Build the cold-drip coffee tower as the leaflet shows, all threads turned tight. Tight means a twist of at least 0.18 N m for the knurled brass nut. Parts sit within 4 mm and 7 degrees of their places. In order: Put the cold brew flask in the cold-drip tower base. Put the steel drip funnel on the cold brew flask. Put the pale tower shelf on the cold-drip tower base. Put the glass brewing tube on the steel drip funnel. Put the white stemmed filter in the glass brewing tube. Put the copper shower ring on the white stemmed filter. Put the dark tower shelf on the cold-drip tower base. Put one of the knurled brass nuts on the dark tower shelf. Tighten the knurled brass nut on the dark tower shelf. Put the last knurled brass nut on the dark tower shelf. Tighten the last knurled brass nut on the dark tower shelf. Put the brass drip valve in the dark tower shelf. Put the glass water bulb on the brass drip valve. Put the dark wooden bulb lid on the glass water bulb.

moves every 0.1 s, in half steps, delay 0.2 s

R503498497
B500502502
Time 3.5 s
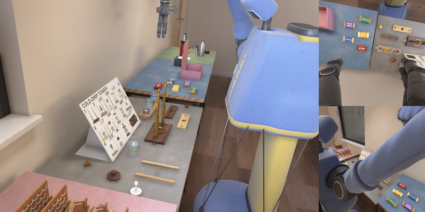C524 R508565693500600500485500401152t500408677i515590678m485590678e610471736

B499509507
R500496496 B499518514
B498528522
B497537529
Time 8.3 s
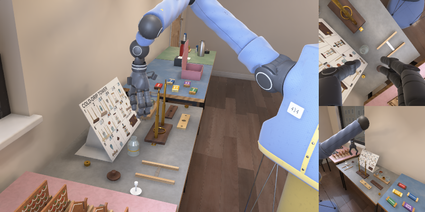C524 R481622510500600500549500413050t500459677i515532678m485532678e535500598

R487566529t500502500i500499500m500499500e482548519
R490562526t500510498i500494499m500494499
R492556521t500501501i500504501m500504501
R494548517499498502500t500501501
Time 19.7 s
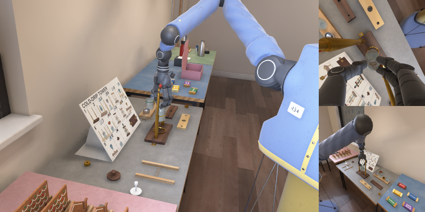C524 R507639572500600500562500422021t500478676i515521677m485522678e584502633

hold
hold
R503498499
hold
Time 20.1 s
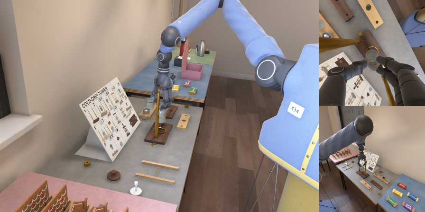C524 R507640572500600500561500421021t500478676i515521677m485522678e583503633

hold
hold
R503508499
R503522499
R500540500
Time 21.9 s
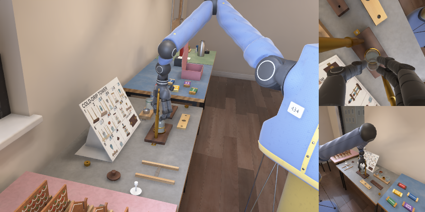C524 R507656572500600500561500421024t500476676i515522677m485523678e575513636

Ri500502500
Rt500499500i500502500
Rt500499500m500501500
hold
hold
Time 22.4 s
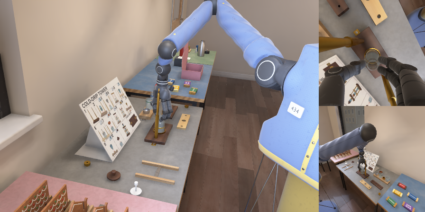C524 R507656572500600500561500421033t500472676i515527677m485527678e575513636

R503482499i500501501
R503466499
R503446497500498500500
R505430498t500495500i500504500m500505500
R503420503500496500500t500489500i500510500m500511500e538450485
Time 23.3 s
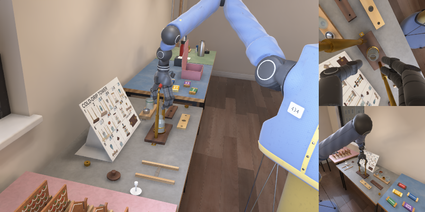C524 R506634575499600500564501423053t500461676i515537678m485537678e586500632

R434508567500504500500
R431530574
R437544581
R457552589502498501500
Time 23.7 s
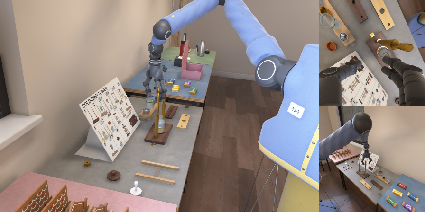C524 R495634586500600500563500422055t500461676i515538678m485538678e584500632

R478556596502494501500
R494558599501490503500
R501560599501488503500
R506558586501490503500
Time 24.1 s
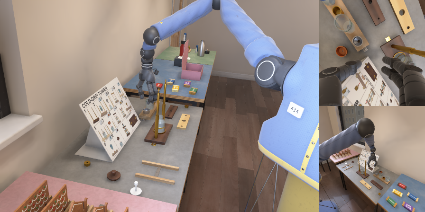C524 R487648608501600499566499425055t500460676i515538678m485538678e580507634

R506554569503492503500
R505540547504494501500
R504526527502496501500
R505512510
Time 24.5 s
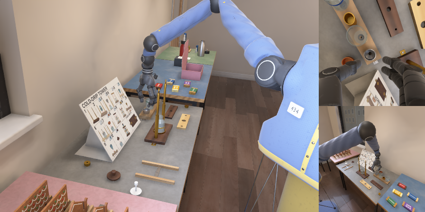C524 R487658623500600500570500429055t500460676i515538678m485538678e579510636

R504502501
hold
hold
R503498499
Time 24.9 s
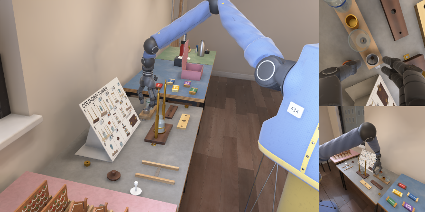C524 R487661625500600500571500430055t500460676i515538678m485538678e579512637

hold
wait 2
R503508499
R503520499
R503534499
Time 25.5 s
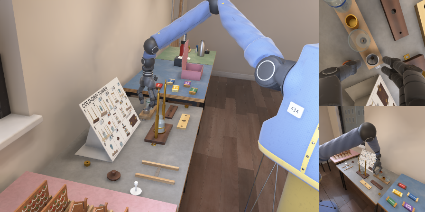C524 R487661625500600500571500430055t500460676i515538678m485538678e579512637

R503538499t500504500i500495500m500496500
R503534499t500511500i500489500m500489500
R502520501t500503499i500497499m500497499
R503508499t500502500i500497500m500498500
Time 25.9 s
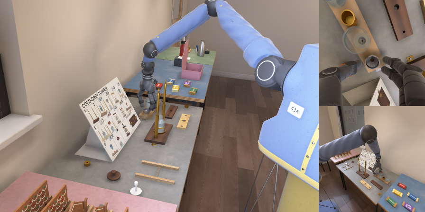C524 R487669625500600500571500430052t500462676i515536678m485537678e576517638

Rt500501500i500499500m500499500
Rt500507499i500494499m500494499
Rt500512498i500490498m500491498
Rt500499500i500496500m500500501
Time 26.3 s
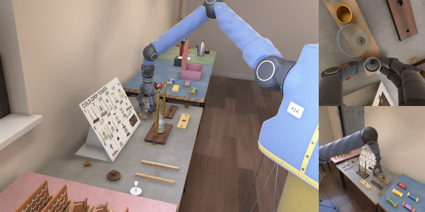C524 R487671625500600500571500430044t500466676i515532678m485533678e575518638

Rt500503500i500497500m500498500
Rt500508498i500494499m500494499
Rt500511497i500493498m500492498
R502494501t500508498i500494498m500494498
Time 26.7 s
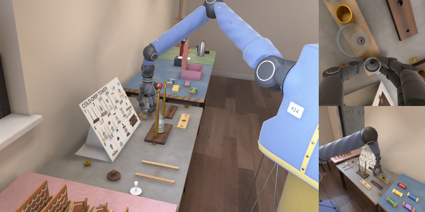C524 R487671625500600500571500430039t500468676i515529678m485531678e575518638

R502482501t500509498i500492498m500492498
R501468498
R501454496
R502444494
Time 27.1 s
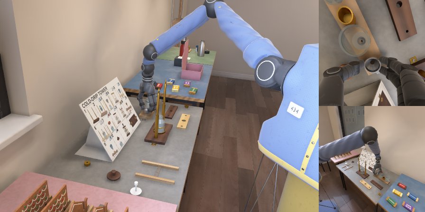C524 R487670625500600500571500430037t500469676i515529678m485530678e576517638

R503434482500502500500
R502430462500506500500
R499428435500510500500t500511497i500492498m500491498e503472486
R501430415500512500500t500512497i500491498e496480488
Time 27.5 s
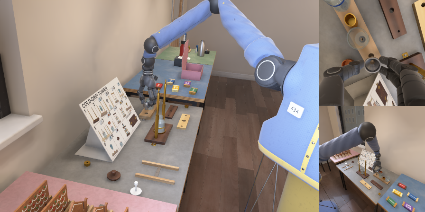C524 R487658622500600500570500429037t500469676i515528678m485530678e579511636

R503432403500512500500t500513496i500490497m500490497e495488492
R510436397498512499500e495490492
R525440401499510497500e499488491
R541444404499508497500e509484493
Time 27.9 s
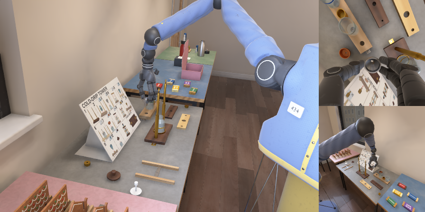C524 R487644604499600501564501423037t500470676i515528678m485530678e581505634

R559450409
R571462420498500499500
R570486429498496499500
R560506439
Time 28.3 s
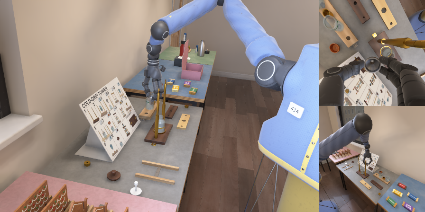C524 R496633585500600501560501420037t500470676i515528678m485530678e583501632

R541520456
R523520473
R510512485
hold
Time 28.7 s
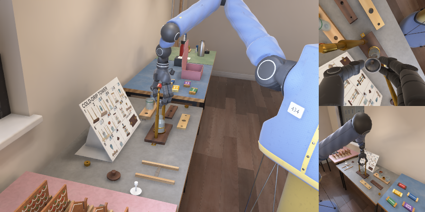C524 R507636573500600501562501421037t500470676i515528678m485530678e585501633

hold
hold
hold
hold
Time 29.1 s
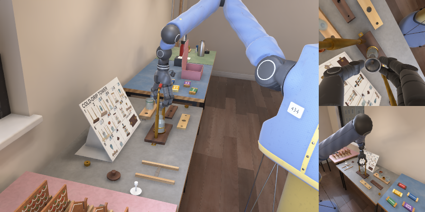C524 R507636572500600500562500421037t500470676i515528678m485530678e585502633

hold
R504510500
R504524500
R504534500
R504532501
R504524500
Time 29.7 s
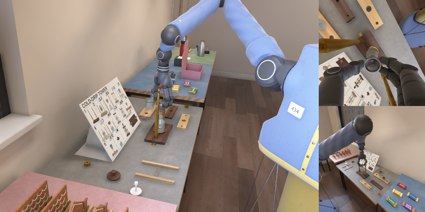C524 R507640572500600500562500421037t500470676i515528678m485530678e583504634

R503516499
R503516499
R503520499
R503520499
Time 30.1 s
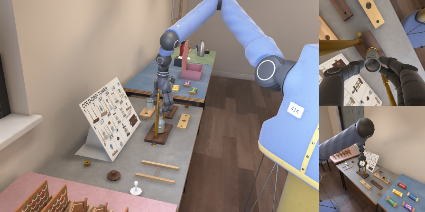C524 R508646573500600500562500421037t500470676i515528678m485530678e580507635

R503514499t500510497i500493498m500493498
R503506499t500503499i500498499m500497499
Rt500499500i500501500m500501500
Rt500498500i500502500m500502500
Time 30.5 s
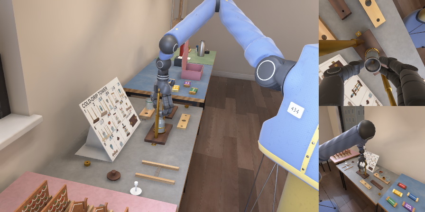C524 R508650573500600500562500421037t500470676i515528678m485530678e579509635

Rt500497500i500503500m500503500
Rt500496500i500504500m500504500
hold
Rt500497500i500503500
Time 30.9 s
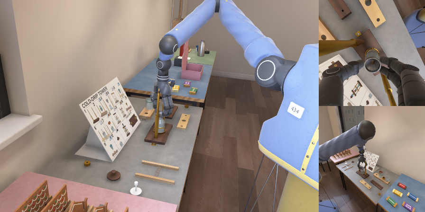C524 R508650573500600500562500421042t500467676i515531678m485532678e579510635

Ri500502500
Ri500502500
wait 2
R503482499
R503466499
R502446501500498500500
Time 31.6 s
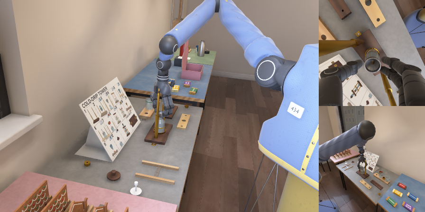C524 R508650573500600500562500421049t500463677i515535678m485535678e579510635

R500432506500496500500t500496500i500504500m500505500
R500426522500490500500t500491500i500509500m500509500e542452486
R502428539500482500500i500508500
R512440563500476500500
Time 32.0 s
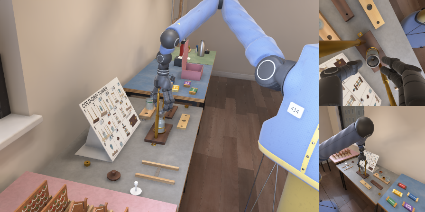C524 R507640573500600500563500422050t500463677i515536678m485536678e584504634

R529456580500474500500
R551480584500474500500
R567506575500474500500
R575536561500474500500
